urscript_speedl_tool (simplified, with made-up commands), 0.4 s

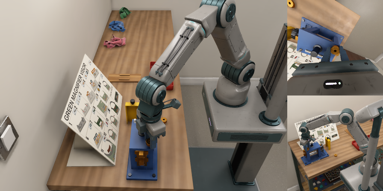R 12 654 528, -1 100 0, 46 0 -89, 29. Base. Camera 1684, -1 65 76, 100 2 0

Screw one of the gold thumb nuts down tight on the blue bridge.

speedl(in_tool([0.000, 0.000, 0.006, 0.00, 0.00, 0.14]), a=5)
rq_move(255)
set_base([0.000, 0.000, 0.000])
